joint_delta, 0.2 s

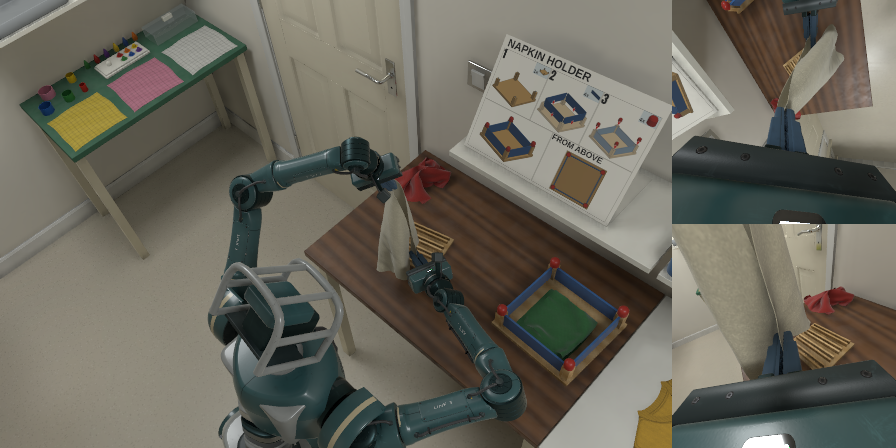R joints 103 37 -110 107 -46 1 -38, 508 49 958, 36 89 -27, 93 -37 1, 2. L joints 144 19 -103 69 -65 96 99, 496 102 1222, 45 1 -89, -70 63 -34, 2. Torso joints 264. Base. Camera -168 -657 2369, 33 53 -78, 73 -67 -14

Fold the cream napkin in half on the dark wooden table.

R529525496513505551505498 L507504493508508498446498
